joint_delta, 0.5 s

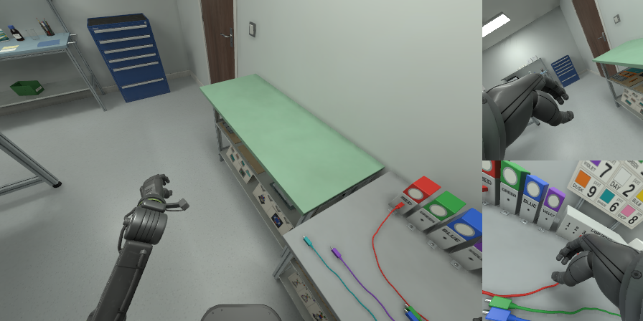R joints -28 -10 74 124 31 -58 11, 127 -550 926, 26 -7 -96, 28 -95 14, 21, tips 12 22 105, 20 56 106, 6 56 105, -8 34 56, -18 33 50. L joints -12 17 -10 134 -23 -64 55, 462 235 1016, 52 -3 -85, -76 -48 -45, 21, tips 13 -22 105, 20 -57 105, 6 -56 105, -8 -34 55, -18 -33 50. Torso joints 845. Base. Head 0 48. Camera 129 0 1513, 67 0 -74, 0 -100 0

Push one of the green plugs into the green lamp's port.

R341532382519608522524501t500500500i500501500r500500500l500500499 L500500500500500499500499t500500500i500500500m500500500r500500500l500500500 B500500500
